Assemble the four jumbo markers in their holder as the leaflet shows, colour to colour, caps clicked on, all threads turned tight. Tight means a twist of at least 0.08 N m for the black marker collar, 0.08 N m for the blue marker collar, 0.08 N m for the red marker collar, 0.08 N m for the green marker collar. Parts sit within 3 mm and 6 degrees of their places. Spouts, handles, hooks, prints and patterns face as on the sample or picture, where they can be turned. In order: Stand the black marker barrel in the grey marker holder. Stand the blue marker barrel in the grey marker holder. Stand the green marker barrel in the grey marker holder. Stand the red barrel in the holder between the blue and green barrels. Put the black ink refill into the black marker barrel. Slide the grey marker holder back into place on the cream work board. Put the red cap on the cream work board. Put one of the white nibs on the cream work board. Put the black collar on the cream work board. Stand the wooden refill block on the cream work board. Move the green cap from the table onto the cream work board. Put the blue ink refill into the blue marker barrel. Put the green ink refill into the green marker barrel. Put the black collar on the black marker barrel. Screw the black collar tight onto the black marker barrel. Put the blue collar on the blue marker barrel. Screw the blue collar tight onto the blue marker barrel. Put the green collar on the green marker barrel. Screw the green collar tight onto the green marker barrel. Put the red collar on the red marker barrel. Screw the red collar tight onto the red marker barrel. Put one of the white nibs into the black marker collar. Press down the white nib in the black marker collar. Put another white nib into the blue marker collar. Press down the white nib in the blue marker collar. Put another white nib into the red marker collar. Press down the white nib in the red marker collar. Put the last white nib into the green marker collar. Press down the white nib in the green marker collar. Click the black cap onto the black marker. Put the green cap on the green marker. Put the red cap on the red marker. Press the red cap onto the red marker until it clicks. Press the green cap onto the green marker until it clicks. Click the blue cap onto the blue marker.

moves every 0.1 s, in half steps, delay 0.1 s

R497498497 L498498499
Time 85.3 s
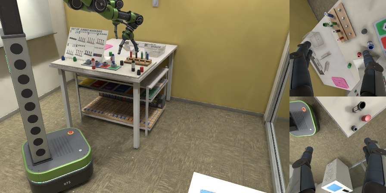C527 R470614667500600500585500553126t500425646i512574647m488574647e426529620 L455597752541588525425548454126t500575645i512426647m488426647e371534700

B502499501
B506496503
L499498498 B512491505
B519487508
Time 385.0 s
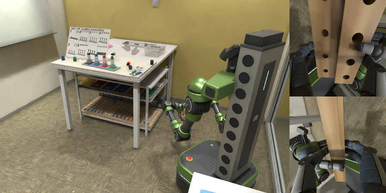C527 R605756700425561476559579516030t500476644i512523646m488523646e667755633 L600763691566573519570431521115t500568646i512435647m488437647e571747594

Li500504500m500501500
Li500504500m500499500
R499496498 Li500504500
Lt500492502i500505501m500507501
Lt500476505i500517502m500520502
Lt500460503i500529501m500532500
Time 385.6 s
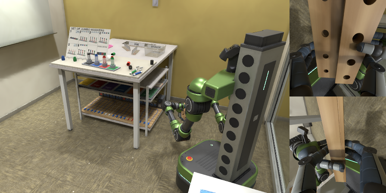C527 R605756700425561476559579516030t500476644i512523646m488523646e667755633 L600763691566573519570431521112t500569646i512440647m488439647e571747594

Lt500458502i500534500m500534500
Lt500460500i500536499m500537499
Lt500464501i500538499m500538499
hold
Lt500465501
hold
R502498499t500524491i500478491m500477491
Rt500508498i500492498m500492498
R502498499500500500500t500499500i500501500m500501500
Rt500498500i500502500m500502500
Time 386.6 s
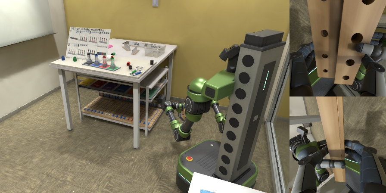C527 R605756700425562476559579516031t500475645i512523646m488523646e667756633 L600763691566573519570432521105t500561647i512440647m488439647e572747594

Rt500497500i500503500m500503500
Rt500496500i500503500m500504500
Rt500490500i500511500m500511500
Ri500510500
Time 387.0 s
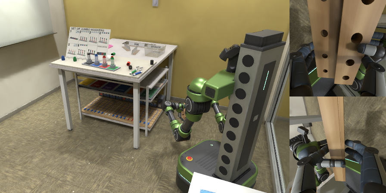C527 R605756700425562476560579516037t500472645i512526646m488526646e667756633 L600764691566573519570432521105t500561647i512439647m488439647e571747594

Rm500507500
hold
hold
hold
R502496499
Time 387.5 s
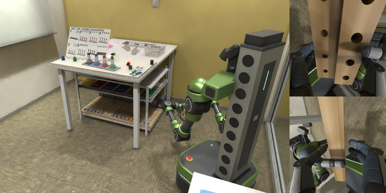C527 R605756700425562476560579516055t500463645i512536646m488535646e667755633 L600764691566573519570431521105t500561647i512439647m488439647e572747594

R514486505
R529472509
R548458516 Lm500539499
R559450517
R557452520
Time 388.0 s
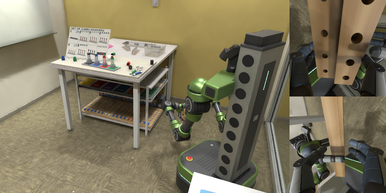C527 R609753702425561476559579516055t500463645i512536646m488535646e668755635 L600764691566573519570431521105t500561647i512439647m488439647e571747594

R550458515
R532472510
hold
hold
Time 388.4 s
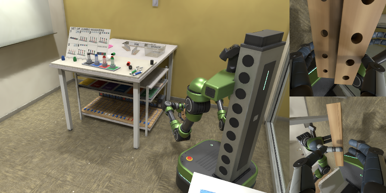C527 R618746704425561476559579516055t500463645i512536646m488535646e669755640 L600764691566573519570431521105t500561647i512439647m488439647e571747594

hold
hold
R507512517499506498500t500508500i500492500m500492500 L497492497498500507500
R514526536498514494500t500512500i500488500m500488500 L492490492496500516500
R525546562498522492500 L486484487495500526500
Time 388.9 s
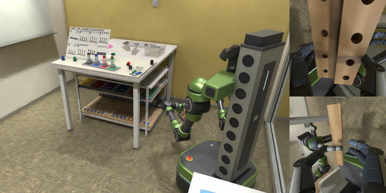C527 R618746705425562476560579516054t500464645i512535646m488534646e669754640 L600764691565573518570432521105t500561647i512439647m488439647e572747594

R533560576497528488500t500504500i500497500m500497500 L483482484493500533500
R544574585498534486500t500515496i500489497m500489497 L481480482490500540500
R553582587497536482500t500503500i500498500m500498500 L480480481489500542500
R561588585499536482500t500514495i500488497m500488497 L478478481487500545500
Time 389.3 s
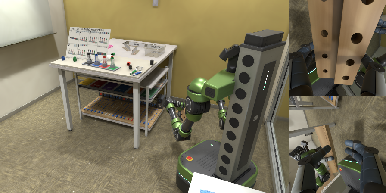C527 R623755717426565485565576505032t500475645i512525646m488524646e670754643 L597762689552584515581446523105t500561647i512439647m488439647e572746595

R565590580499534480500t500495503i500502502m500503502 L478476479487500545500
R572592574498532478500t500495502 L478476479487500545500
R576592566498532478500 L480478479487500545500
R581594561497530476500 L480480481487500543500
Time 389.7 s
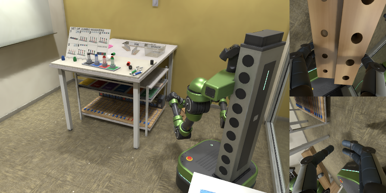C527 R634770731431573498572568490024t500480645i512521646m488520646e672753646 L593759686529595509592470526105t500561647i512439647m488439647e574745598

R583594554497528476500m500501500 L481482482488500541500
R587594546497526474500 L483484484491500534500
R591594537497526474500 L486488487493502527500
R595594528496524472500 L493490491497502518500
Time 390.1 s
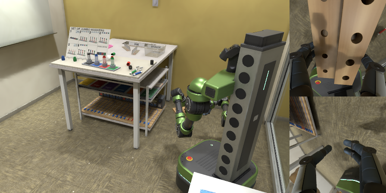C527 R648786740442581506578558477030t500476645i512523647m488523647e675752648 L589757683506600502596494528105t500561647i512440647m488439647e577744601

R596594523496522472500
R598592517495520472500 L499494498
R600592510494518471500
R604592500494516471500
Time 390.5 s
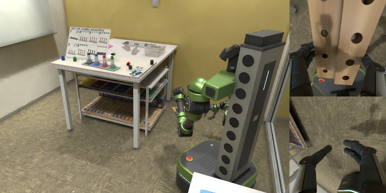C527 R664802744455589510582545465030t500476645i512523647m488523647e678751651 L588756682498600501596502527105t500561647i512440647m488439647e578743602

R604590492494514471500
R604588486494512471500
R604588478492512469500 Lt500466501i500539499m500540499
R604584469492510469500
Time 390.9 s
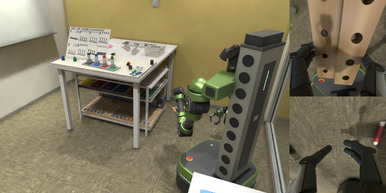C527 R682818744471595510584531456030t500476645i512523647m488523647e681750653 L588756682498600501596502527105t500561647i512440647m488439647e578743602

R603582466490508470500
R598576458490504470500
R592572456490502472500
R580560457491502475500
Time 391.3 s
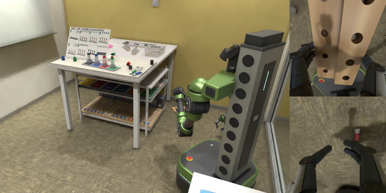C527 R699832738487599505586514451030t500476645i512523647m488523647e685749654 L588756682498600501596502527105t500562647i512440647m488440647e578743602

R563544464493500481500
R539526477494500487500
hold
hold
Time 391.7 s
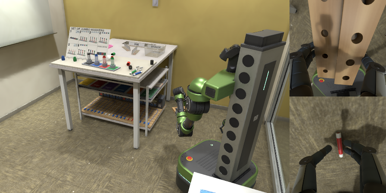C527 R710841732499600500587501450030t500476645i512523647m488523647e688748655 L588756682498600501596502527105t500562647i512440647m488440647e578743602

hold
hold
hold
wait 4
R501510502502498499500
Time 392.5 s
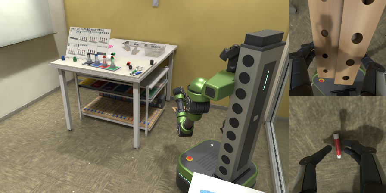C527 R711842731500600500587500450030t500476645i512523647m488523647e688748655 L588756682498600501596502527105t500562647i512440647m488440647e578743602

R501526504504498499500
R502544506506496498500
R502552508505496496500
R502548506505494496500
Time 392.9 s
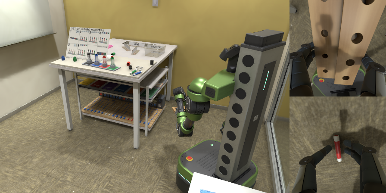C527 R711847732501600501587500451030t500476645i512523647m488523647e689747657 L588756682498600501596502527105t500562647i512440647m488440647e578743602

R500538506
R501524502504498499500
hold
hold
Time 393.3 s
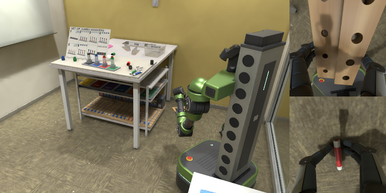C527 R711853733502600503588500453030t500476645i512523647m488523647e693743664 L588756682498600501596502527105t500562647i512440647m488440647e578743602

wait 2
Rt500504500i500495500m500496500
Rt500505500m500495500
Ri500494500
Rt500505500i500494500m500495500
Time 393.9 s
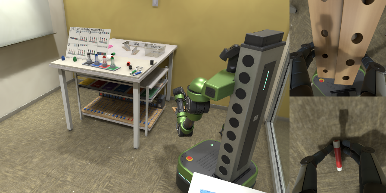C527 R712853733502600504588500453023t500480645i512519647m488520647e693742665 L588756682498600501596502527105t500562647i512440647m488440647e578743602

Rt500505500i500494500m500495500
Rt500505500i500494500m500495500
Rt500505500i500494500m500495500
Rt500499500i500499499m500495500
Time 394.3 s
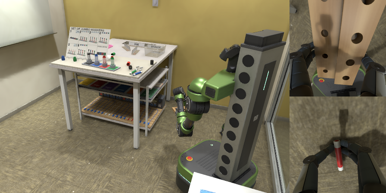C527 R711853733502600504588500453014t500484646i512514647m488516647e693742665 L588756682498600501596502527105t500562647i512440647m488440647e578743602

Rt500503498i500497498m500498499
Rt500506497i500494497m500496498
Rt500511496i500492497m500495498
Rm500495498
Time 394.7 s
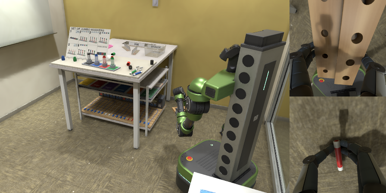C527 R711853733502600504588500453013t500484645i512514647m488515646e693742665 L588756682498600501596502527105t500562647i512440647m488440647e578743602

R500494500t500509497
R500480500m500494498
R497462503502498499500
R489448513506496498500
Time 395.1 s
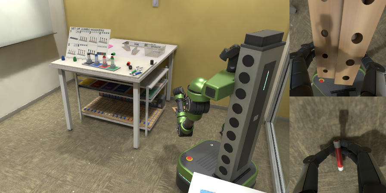C527 R711852733502600504588500453012t500485645i512514647m488515646e692743664 L588756682498600501596502527105t500562647i512440647m488440647e578743602

R474444528512490497500
R454444550522484496500
R434446568531478493500
R417444577538474494500
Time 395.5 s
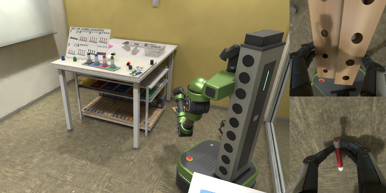C527 R707844738503599511591502459012t500485645i512514647m488515646e687747657 L588756682498600501596502527105t500562647i512440647m488440647e578743602

R410442579540472495500
R402438575540472495500
R399432569541472497500 Lt500467501m500540498
R397428562541474497500
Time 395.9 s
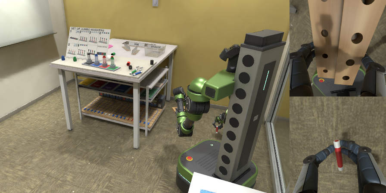C527 R692834752504594533596505474012t500485645i512514647m488515646e681750654 L588756682498600501596502527105t500562647i512440647m488440647e578743602

R395424554541474497500
R392422546541474499500
R391420540541474499500
R391418532539474500500
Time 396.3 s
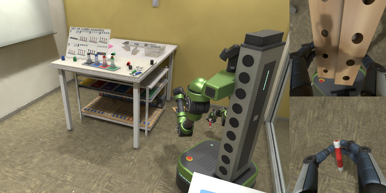C527 R675822762499584554599507490012t500485645i512514647m488515646e675752650 L588756682498600501596502527105t500562646i512441647m488440647e578743602

R391414526537476500500
R391412518538476502500
R391410511538476502500
R393410503536476504500
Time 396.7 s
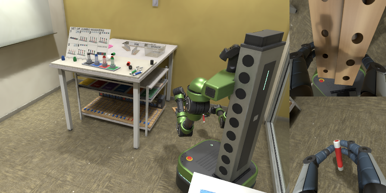C527 R657808767491571570600507505012t500485645i512514647m488515646e671753645 L588756682498600501596502527105t500562646i512441647m488440647e578743602

R394408498536478504500
R395406489536478504500
R396404485536478504500
R400404476535478507500
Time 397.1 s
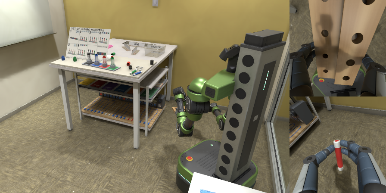C527 R639793767481555581598506519012t500485645i512514647m488515646e669754640 L588756682498600501596502527105t500562646i512441647m488440647e578743602

R403402471535480507500
R405402464533480507500
R408400459533480507500
R411400454534482509500
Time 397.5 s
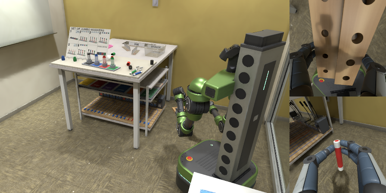C527 R623777763470538587595504531012t500485645i512514647m488515646e667755635 L588756682498600501596502527105t500562646i512441647m488440647e578743602

R413400449532482510500
R418400444532482510500
R423400438532482510500
R428402435530482512500
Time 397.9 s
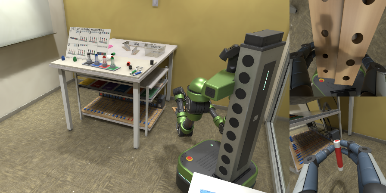C527 R608760755459521589591502541012t500485645i512514647m488515646e667756630 L588756682498600501596502527105t500562646i512441647m488440647e578743602

R434406435528484513500
R447418442524486512500
R460434451519488509500
R474458468514492505500
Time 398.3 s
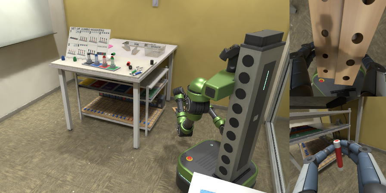C527 R597745745451504587587501549012t500485645i512514647m488515646e668756625 L588756682498600501596502527105t500562646i512441647m488440647e578743602

hold
hold
R499496498
hold
hold
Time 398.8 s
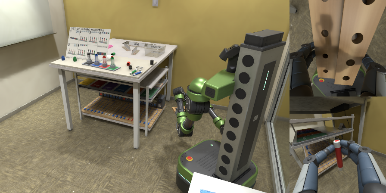C527 R595742742449500586586500551012t500485645i512514647m488515646e668756624 L588756682498600501596502527105t500562646i512441647m488440647e578743602

R499496498 L499494498
R499492498e501494502 L499490498e499492502
R499484498e500486500 L499482498e499486502
R500476500e500478500 L500474500e501476502
R500468500e501468502 L500466500e501468502
R500460500e500460500 L500458500e500460500
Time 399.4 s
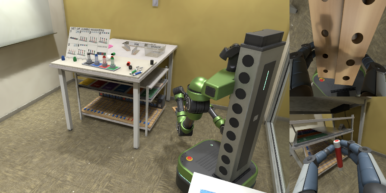C527 R595740742449500586586500551012t500485645i512514647m488515646e668755624 L588754682498600501596502527105t500562646i512441647m488440647e578741602

R499452498i500493498m500493497e500452500 L499450498e500452500
R501444498e500448500 L499442498e501446502
R501436498e499446502 L499434498e499444504
R499432498e499446502 L499430498e500442506
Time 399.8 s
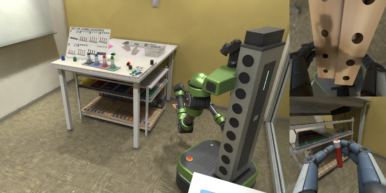C527 R595733742449500586586500551012t500485645i512514647m488514646e668747624 L588747682498600501596502527105t500562646i512441647m488440647e578734602

R499432498e499446502 L499432498e500442506
R499438498e499446502 L499438498e499444502
R499442498e501446502 L502442499e501444502
R500444500e501446502 L502444499e501444502
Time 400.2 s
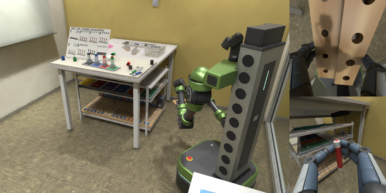C527 R595722742449500586586500551012t500485645i512514647m488514646e668738624 L588737682498600501596502527105t500562646i512441647m488440647e578725603

R500444500e501446502 L502442499e501444502
R499442498e501446502 L499442498e499444502
R499444498e500446500 L499442498e500446500
R499442498e500446500 L499442498e499444502
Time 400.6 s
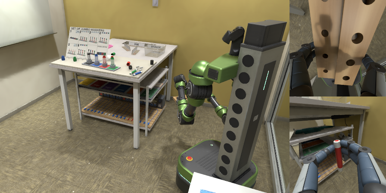C527 R595713742449500586586500551012t500485645i512514647m488514646e668730624 L588728682498600501596502527105t500562646i512441647m488440647e578716603

R501444498e500446500 L499442498e500444500
R501446498e500444500 L499444498e500444500
R501444498e500444500 L499440498e501444502
R499444498e501444502 L499442498e501444502
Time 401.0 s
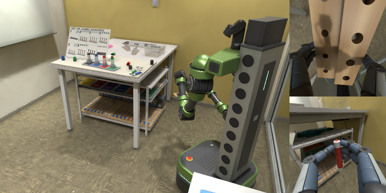C527 R595704742449500586586500551012t500485645i512514647m488514646e668721624 L588719682498600501596502527105t500562646i512441647m488440647e578707603

R499444498e499446502 L499442498e501444502
R499444498e499446502 L499444498e501446502
R499444498e501446502 L501444498e501446502
R499442498e499446502 L501440498e499444502
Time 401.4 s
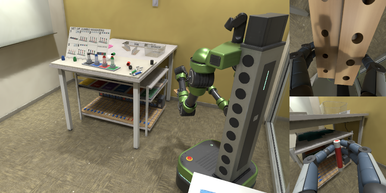C527 R595695742449500586586500551012t500485645i512514647m488514646e668712624 L588710682498600501596502527105t500562646i512441647m488440647e578698603

R499442498e499446502 L501440498e499444502
R499442498e499446502 L499440498e499444502
R499444498e501446502 L499442498e499444502
R499446498e500446500 L499444498e501444502
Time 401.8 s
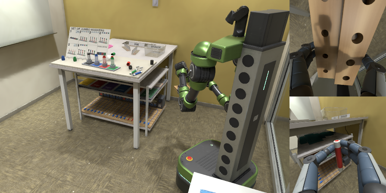C527 R595686742449500586586500551012t500485645i512514647m488514646e668703624 L588701682498600501596502527105t500562646i512441647m488440647e578689603

R501444498e500446500 L499442498e499444502
R501444498e500446500 L499442498e501444502
R501442498e501446502 L499440498e499444502
R499444498e499446502 L499442498e501444502
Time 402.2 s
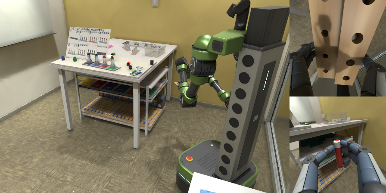C527 R595677742449500586586500551012t500485645i512514647m488514646e668694624 L588692682498600501596502527105t500562646i512441647m488440647e578680603

R499444498e499446502 L501442498e501444502
R499444498e499446502 L501442498e501444502
R499442498e499446502 L501442498e501444502
R499444498e501446502 L499442498e499444502
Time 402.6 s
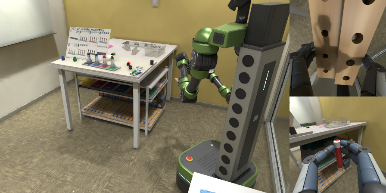C527 R595669742449500586586500551012t500485645i512514647m488514646e668685624 L588683682498600501596502527105t500562646i512441647m488440647e578671603

R499442498e499446502 L499442498e499444502
R499446498e500446500 L499444498e499444502
R501444498e500446500 L499442498e499444502
R501446498e500446500 L499444498e501444502
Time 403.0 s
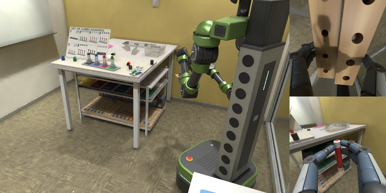C527 R595660742449500586586500551012t500485645i512514647m488514646e668676624 L588674682498600501596502527105t500562646i512441647m488440647e578662603

R501442498e500446500 L499442498e499444502
R499444498e501446502 L499442498e501444502
R499444498e501446502 L501444498e500444500
R499450498e500444500 L501448498e499446498
